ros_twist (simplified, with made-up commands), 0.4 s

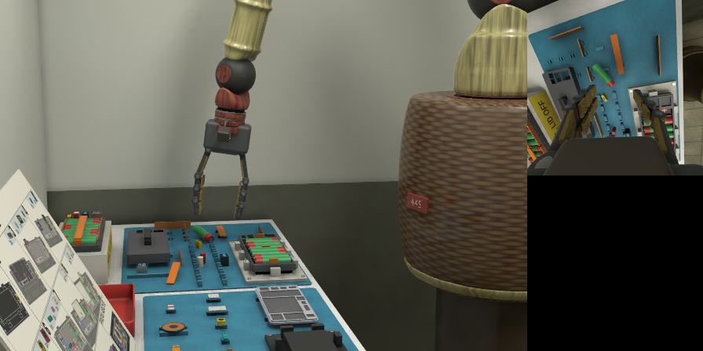R 445 -365 904, 12 -6 -99, -89 43 -13, 70. Base. Camera 1009 1130 1270, -40 -90 -18, -91 41 0

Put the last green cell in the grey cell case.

twist: {linear: {x: 0.012, y: -0.032, z: -0.005}, angular: {x: -0.02, y: -0.02, z: -0.93}}
gripper: {position: 0.070}
cmd_vel: {linear: {x: 0.000, y: 0.000}, angular: {z: 0.000}}
